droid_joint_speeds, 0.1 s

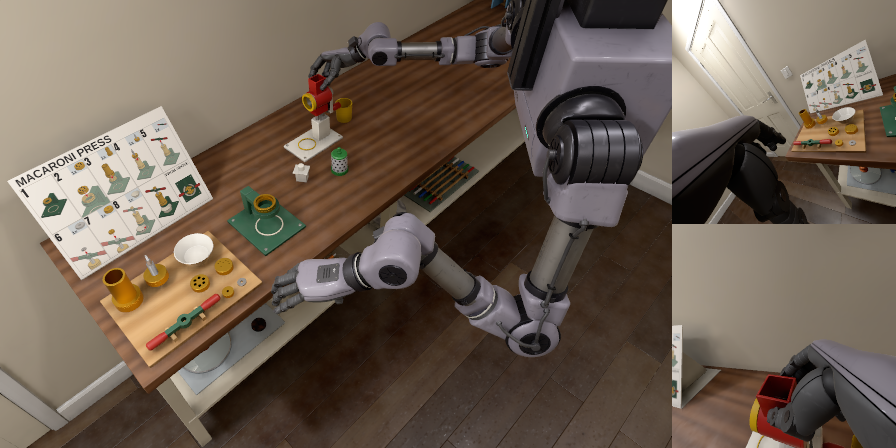R joints -3 50 97 45 -36 65, 550 -500 1030, 47 53 -71, 75 -66 1, 29, tips 16 25 124, 23 70 126, 5 69 125, -12 43 56, -28 40 51. L joints -2 16 135 12 -78 14, 471 297 1083, 28 -8 -96, -96 -2 -28, 96, tips 15 12 123, 26 -105 124, 5 -106 125, -16 -106 122, -40 -102 103. Torso joints 641. Base. Camera 350 791 1854, 8 -65 -75, -100 -9 -3

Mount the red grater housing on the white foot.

[0.03, -0.01, -0.02, 0.08, -0.07, -0.19, 0.85, 0.000, 0.000, 0.000, 0.000, 0.000, 0.000, 0.000, 0.000, 0.000, 0.000, 0.000, 0.000, 0.000, 0.000, 0.000, 0.00, 0.00, 0.00, 0.00, 0.00, 0.00, 0.00, 0.000, 0.000, 0.000, 0.000, 0.000, 0.000, 0.000, 0.000, 0.000, 0.000, 0.000, 0.000, 0.000, 0.000, 0.000, 0.000, 0.000, 0.000, 0.00]
